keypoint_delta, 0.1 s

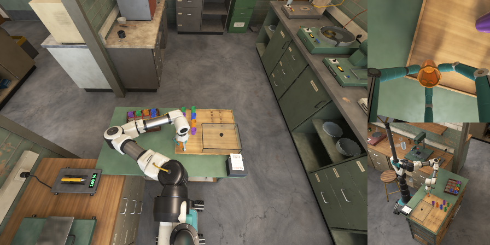R -9 1015 427, 0 100 0, 97 0 -24, 38, tips 0 -24 198, 23 13 199, -22 13 199. Base. Head -88 58. Camera 1080, 0 85 52, 100 0 0

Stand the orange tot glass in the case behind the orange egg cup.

R500489500515499497484499504t500514497i479489493m522487492 B500500500 E500500
